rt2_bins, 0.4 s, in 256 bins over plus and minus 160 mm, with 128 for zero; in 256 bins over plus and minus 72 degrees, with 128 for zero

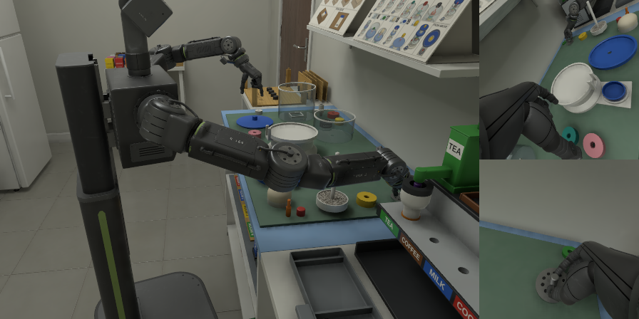R 739 -347 29, 20 46 -87, 91 -41 0, 10, tips 12 24 104, 13 55 105, 6 36 62, -9 33 56, -18 33 50. L 505 258 212, 1 0 -100, -66 75 0, 51, tips 12 4 104, 13 -83 105, 6 -36 62, -8 -34 55, -18 -33 50. Base. Camera -56 -1055 603, 32 84 -43, 93 -36 -1

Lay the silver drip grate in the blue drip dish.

0 128 128 128 128 128 128 246 128 130 128 128 125 128 128 128 128 128 128 128 128 128 128 128 128 128 128 128 128 92 128 128 128 128 128 128 128 128 128 128 128 128 128 128 128 128 128 128
